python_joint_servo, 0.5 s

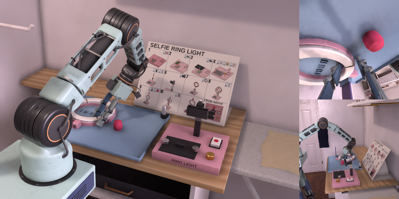R joints 10 56 19 80 9 71 42, 499 130 32, -42 39 -82, -67 -74 0, 46. Torso joints 437. Base. Camera -559 -526 754, 82 34 -45, 41 -91 5
arm.servo_j([0.175, 0.977, 0.338, 1.391, 0.165, 1.241, 0.728])
arm.gripper.move(0.046)
torso.move(0.437)
base.move(0.000, 0.000, 0.000)

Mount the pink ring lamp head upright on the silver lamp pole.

arm.gripper.move(0.000)
